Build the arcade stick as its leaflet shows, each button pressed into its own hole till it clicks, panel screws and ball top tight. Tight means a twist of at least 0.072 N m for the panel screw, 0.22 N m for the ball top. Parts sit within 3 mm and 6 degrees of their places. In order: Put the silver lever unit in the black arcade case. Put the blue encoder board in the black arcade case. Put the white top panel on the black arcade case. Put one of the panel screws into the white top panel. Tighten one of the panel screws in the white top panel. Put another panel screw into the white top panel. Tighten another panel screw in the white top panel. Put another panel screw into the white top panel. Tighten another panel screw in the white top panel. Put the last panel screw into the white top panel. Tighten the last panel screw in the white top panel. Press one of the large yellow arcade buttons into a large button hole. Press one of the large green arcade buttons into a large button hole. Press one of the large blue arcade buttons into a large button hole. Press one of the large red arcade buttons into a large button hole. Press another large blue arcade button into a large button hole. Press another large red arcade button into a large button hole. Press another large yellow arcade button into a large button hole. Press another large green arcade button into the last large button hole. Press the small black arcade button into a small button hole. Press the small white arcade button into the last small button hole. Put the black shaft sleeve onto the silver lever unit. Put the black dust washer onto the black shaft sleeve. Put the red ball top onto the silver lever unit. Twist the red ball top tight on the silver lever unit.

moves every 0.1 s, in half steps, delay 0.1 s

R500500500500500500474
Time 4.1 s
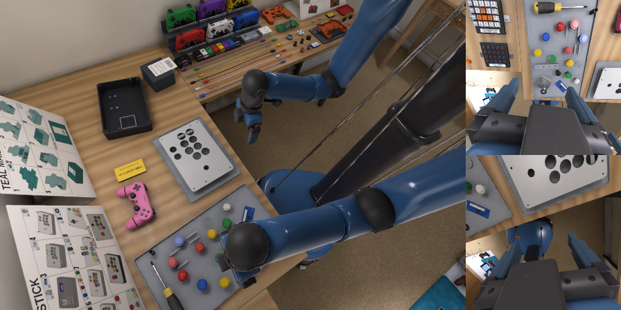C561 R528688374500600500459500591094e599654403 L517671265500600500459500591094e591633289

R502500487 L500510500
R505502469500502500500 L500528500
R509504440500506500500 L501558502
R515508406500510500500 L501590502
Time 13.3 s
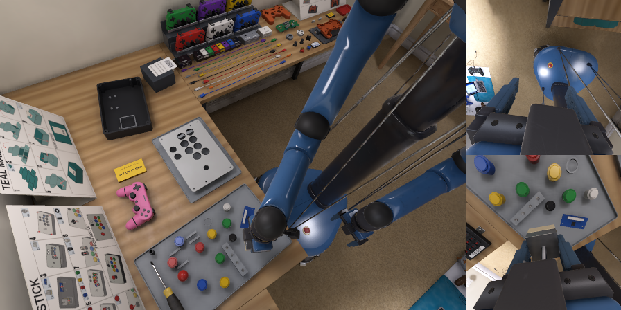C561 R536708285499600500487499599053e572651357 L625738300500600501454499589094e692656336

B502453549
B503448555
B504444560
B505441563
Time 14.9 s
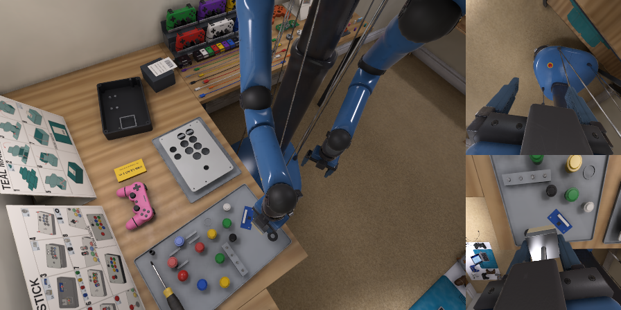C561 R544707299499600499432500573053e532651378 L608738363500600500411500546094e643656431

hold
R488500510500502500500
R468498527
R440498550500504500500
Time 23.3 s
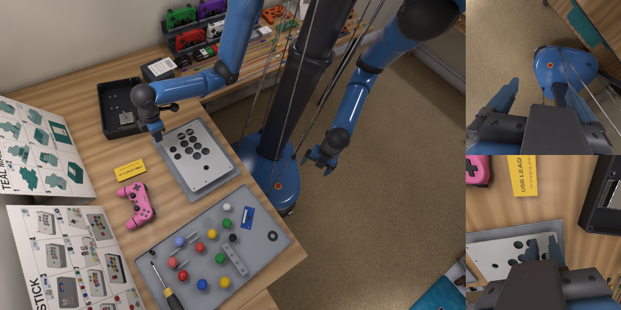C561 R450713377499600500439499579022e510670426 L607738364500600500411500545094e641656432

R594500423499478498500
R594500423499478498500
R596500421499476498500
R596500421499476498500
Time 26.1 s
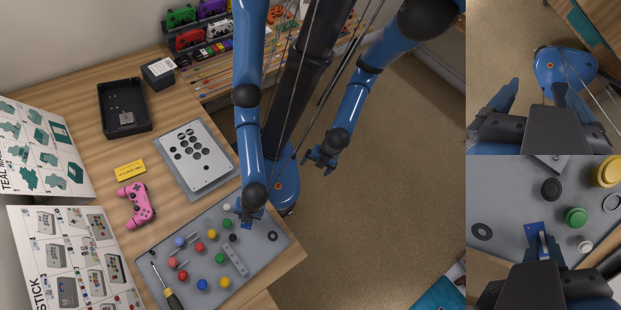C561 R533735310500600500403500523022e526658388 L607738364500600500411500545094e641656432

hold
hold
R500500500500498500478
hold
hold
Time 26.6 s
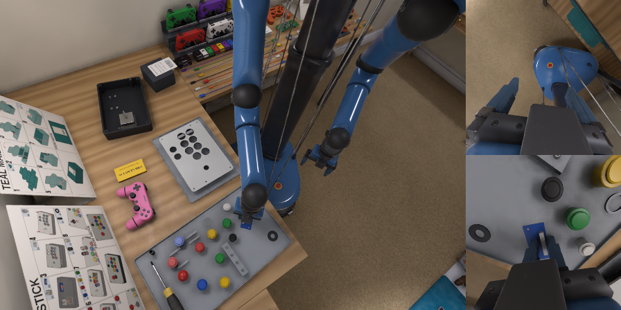C561 R533736310500600500403500523022e526658387 L607738364500600500411500545094e641656432

hold
hold
hold
hold
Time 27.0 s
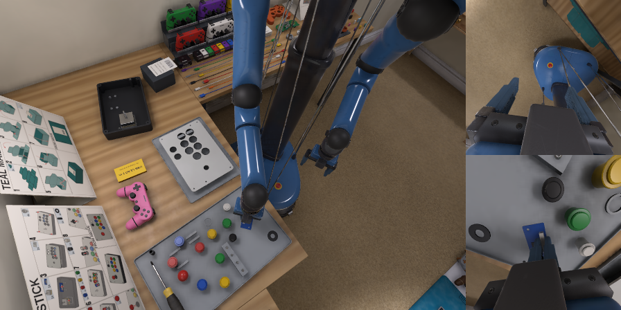C561 R533736310500600500403500522007e526658387 L607738364500600500411500545094e641656432

hold
R500498500
R500488500
R500476500
R500456500
R501438502
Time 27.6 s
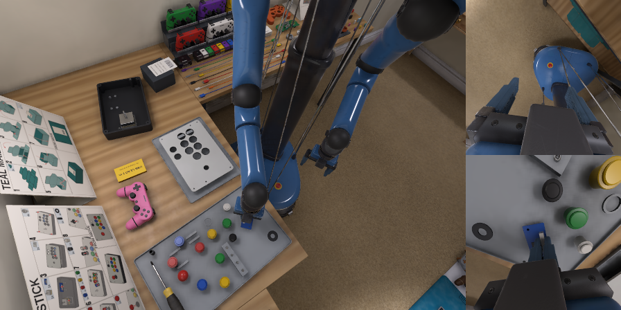C561 R533733310500600500403500523007e526658388 L607738364500600500411500545094e641656432

R501424502
R500418500
R500436500
R500460500
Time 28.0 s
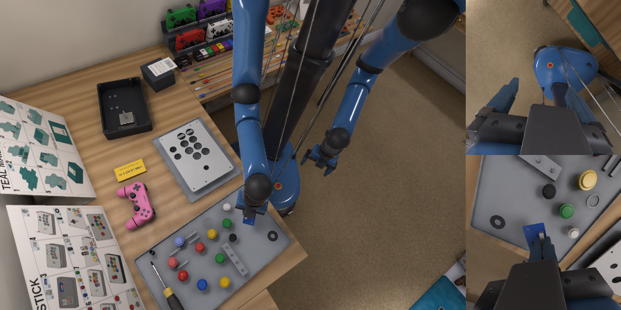C561 R533717310500600499403500522007e526660390 L607738364500600500411500545094e641656432

R500482500
hold
hold
hold
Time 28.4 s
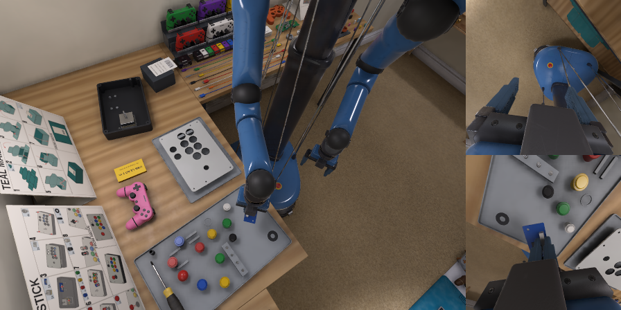C561 R533712310500600500403500523007e526659390 L607738364500600500411500545094e641656432

R500498500
hold
R492500506500504500500
R480500517500510500500
R460500536500522500500
R436500557500534500500
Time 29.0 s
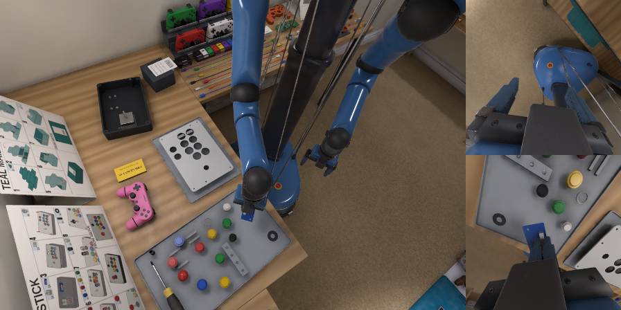C561 R530712313500600500404500528007e525660391 L607738364500600500411500545094e641656432

R420500573500542500500
R412500579500544500500
R411500581500546500500
R411500581501546502500
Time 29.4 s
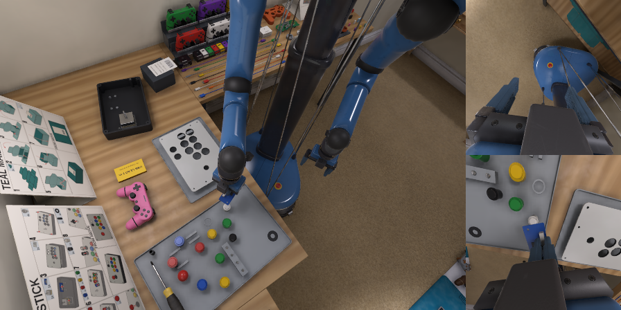C561 R512712329500600499418501557007e520667405 L607738364500600500411500545094e641656432

R411500581501546502500
R412500579501546502500
R411500581501548502500
R410502579501548502500
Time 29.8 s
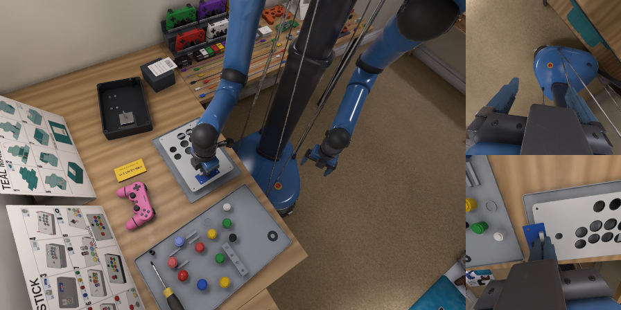C561 R493712346500600499443501582007e518670419 L607738364500600500411500545094e641656432

R410502579501546502500
R411500581501546502500
R411500581501546502500
R410500579501546502500
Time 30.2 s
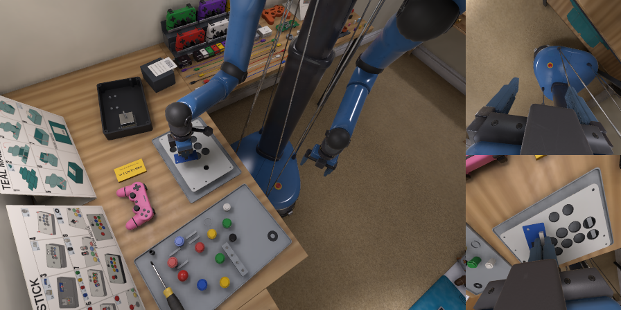C561 R473712364500600499475501597007e518671428 L607738364500600500411500545094e641656432

R410500579501548502500
R408500580501548502500
R408500580501546502500
R408500580501546502500
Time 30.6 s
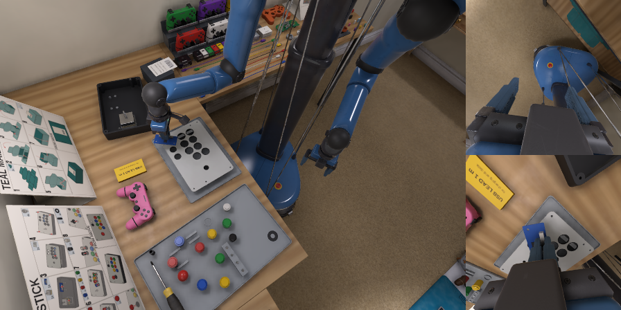C561 R453712382500600499511501599007e516671430 L607738364500600500411500545094e641656432

R410500579503546500500
R407498579501546502500
R408500580501548502500
R408500580501548502500
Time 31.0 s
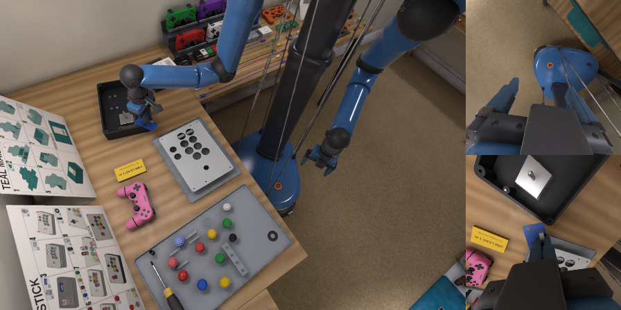C561 R433712399500600500545500589007e508670429 L607738364500600500411500545094e641656432

R408498580501546502500
R408498580500546500500
R407500579500546500500
R407500579501546502500
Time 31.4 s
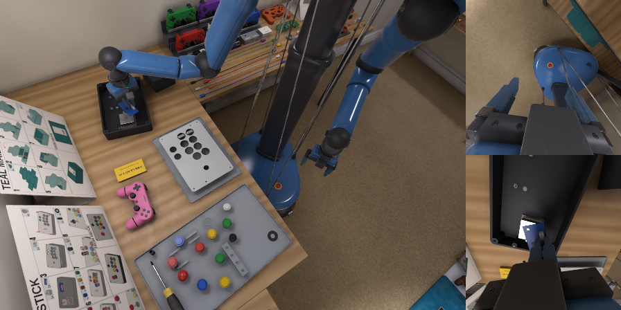C561 R414712417500600500574500567007e494667430 L607738364500600500411500545094e641656432

R410500579501546502500
R414504575501544502500
R431518561501534502500
R454538539501522502500
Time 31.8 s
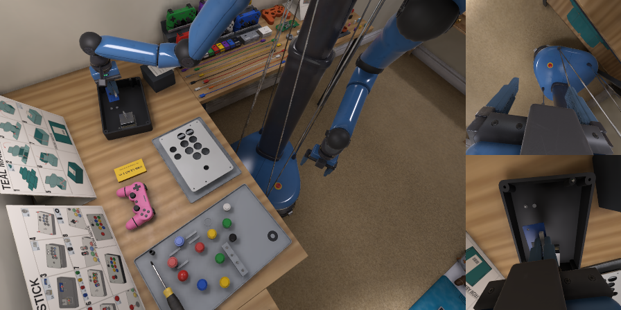C561 R395714434500600500592500539007e477659434 L607738364500600500411500545094e641656432

R476552518501512502500
R490558506
R497556500
R499546498
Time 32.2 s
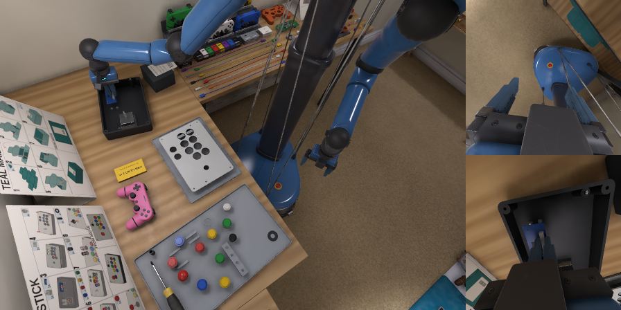C561 R391726438500600501595500532007e470655436 L607738364500600500411500545094e641656432

R500530500
R500514500
hold
hold
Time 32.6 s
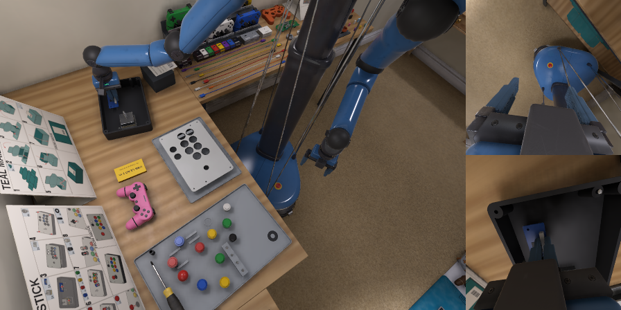C561 R390731437500600501595500532007e468654436 L607738364500600500411500545094e641656432

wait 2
R499500498
R499506498
R499510498
R502514499
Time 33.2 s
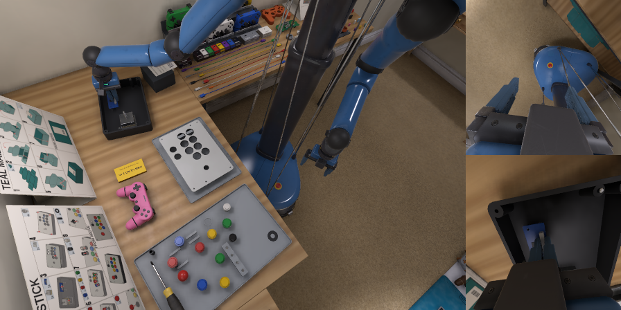C561 R390732437500600501595500532007e468653436 L607738364500600500411500545094e641656432

R500514500498500501500
R500508500
hold
hold
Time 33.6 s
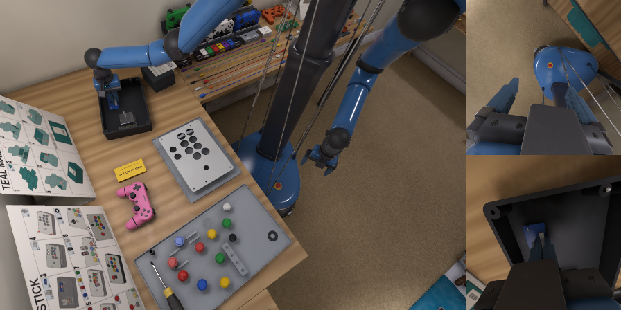C561 R390734437499600500595501532007e467653436 L608738364500600500411500545094e641656432

R502506499500500497510
R502506499499500498509
hold
hold
